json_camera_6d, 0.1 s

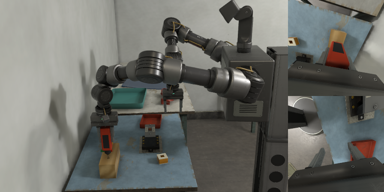R 163 80 1616, 5 94 33, -100 4 3, 74. L -164 188 1259, 5 94 33, -100 4 2, 42. Base. Camera 749, -5 -94 -33
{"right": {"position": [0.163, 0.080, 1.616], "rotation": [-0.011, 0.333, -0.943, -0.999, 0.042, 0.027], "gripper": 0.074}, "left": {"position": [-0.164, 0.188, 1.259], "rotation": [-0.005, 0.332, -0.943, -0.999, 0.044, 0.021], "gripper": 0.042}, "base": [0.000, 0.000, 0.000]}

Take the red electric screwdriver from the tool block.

{"right": {"position": [0.163, 0.080, 1.616], "rotation": [-0.011, 0.333, -0.943, -0.999, 0.042, 0.027], "gripper": 0.074}, "left": {"position": [-0.164, 0.186, 1.259], "rotation": [-0.005, 0.331, -0.944, -0.999, 0.044, 0.021], "gripper": 0.032}, "base": [0.000, 0.000, 0.000]}
